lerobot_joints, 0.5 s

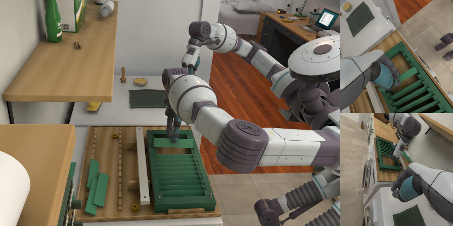R joints 95 90 -34 119 117 -77 -22, 550 -401 189, 0 0 -100, 58 82 0, 0, tips 22 51 153, 33 64 154, 9 63 154. L joints 139 20 -92 99 102 -85 -13, 659 -63 87, 4 54 -84, 2 84 54, 0, tips 22 -48 153, 30 -69 154, 5 -69 154. Torso joints 271. Base. Camera 873 1059 825, -14 -87 -48, -99 12 7
{"right_j1.pos": 95.2, "right_j2.pos": 89.9, "right_j3.pos": -33.9, "right_j4.pos": 119.0, "right_j5.pos": 116.5, "right_j6.pos": -77.1, "right_j7.pos": -22.4, "right_grip.pos": 0, "right_thumb_x.pos": 21.8, "right_thumb_y.pos": 50.9, "right_thumb_z.pos": 152.7, "right_index_x.pos": 33.3, "right_index_y.pos": 64.0, "right_index_z.pos": 154.4, "right_middle_x.pos": 8.8, "right_middle_y.pos": 63.2, "right_middle_z.pos": 153.8, "left_j1.pos": 139.2, "left_j2.pos": 20.0, "left_j3.pos": -92.2, "left_j4.pos": 98.9, "left_j5.pos": 101.6, "left_j6.pos": -85.5, "left_j7.pos": -13.5, "left_grip.pos": 0, "left_thumb_x.pos": 21.6, "left_thumb_y.pos": -48.3, "left_thumb_z.pos": 152.6, "left_index_x.pos": 29.5, "left_index_y.pos": -68.7, "left_index_z.pos": 154.3, "left_middle_x.pos": 5.4, "left_middle_y.pos": -69.0, "left_middle_z.pos": 153.9, "t1.pos": 270.8, "forward.pos": 0.0, "left.pos": 0.0, "turn_left.pos": 0.0}

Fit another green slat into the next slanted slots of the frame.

{"right_j1.pos": 95.2, "right_j2.pos": 89.9, "right_j3.pos": -33.9, "right_j4.pos": 119.0, "right_j5.pos": 116.6, "right_j6.pos": -77.1, "right_j7.pos": -22.4, "right_grip.pos": 0, "right_thumb_x.pos": 22.2, "right_thumb_y.pos": 52.3, "right_thumb_z.pos": 152.0, "right_index_x.pos": 33.5, "right_index_y.pos": 62.5, "right_index_z.pos": 154.0, "right_middle_x.pos": 8.7, "right_middle_y.pos": 62.4, "right_middle_z.pos": 153.5, "left_j1.pos": 138.4, "left_j2.pos": 20.6, "left_j3.pos": -92.7, "left_j4.pos": 99.2, "left_j5.pos": 101.3, "left_j6.pos": -85.6, "left_j7.pos": -12.9, "left_grip.pos": 0, "left_thumb_x.pos": 24.4, "left_thumb_y.pos": -69.6, "left_thumb_z.pos": 143.4, "left_index_x.pos": 28.8, "left_index_y.pos": -53.9, "left_index_z.pos": 147.8, "left_middle_x.pos": 6.1, "left_middle_y.pos": -61.2, "left_middle_z.pos": 150.2, "t1.pos": 270.8, "forward.pos": -0.1, "left.pos": -0.1, "turn_left.pos": 0.0}
